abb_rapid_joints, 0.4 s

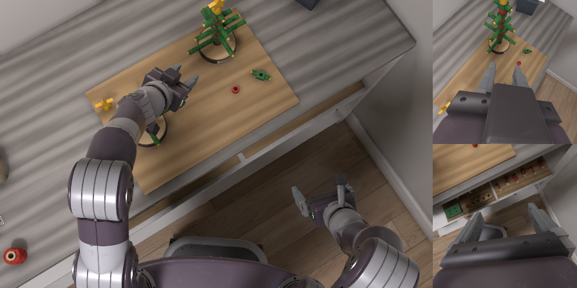R joints 30 -10 45 136 119 31 13, 332 -228 971, 56 20 -80, 35 -94 0, 94. L joints -1 23 11 111 -69 -21 48, 565 104 1047, 63 -35 -69, -48 -88 0, 39. Torso joints 722. Base. Camera 148 8 2163, 22 1 -97, 7 -100 1
T_ROB_R: MoveAbsJ [30.0,-10.1,45.0,135.9,118.7,31.4,13.1], vmax, fine, tool0;
T_ROB_R: g_MoveTo 94.0;
T_ROB_L: MoveAbsJ [-1.1,22.8,11.5,110.7,-69.1,-21.1,47.9], vmax, fine, tool0;
T_ROB_L: g_MoveTo 38.9;
Set_torso [722.4];
Set_base [0.0,0.0,0.0];

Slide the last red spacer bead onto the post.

T_ROB_R: MoveAbsJ [30.1,-10.0,45.0,135.9,118.5,31.5,13.2], vmax, fine, tool0;
T_ROB_L: MoveAbsJ [-13.1,26.3,26.2,94.2,-32.7,-14.6,24.4], vmax, fine, tool0;
T_ROB_L: g_MoveTo 41.4;
Set_base [0.0,-0.1,0.0];
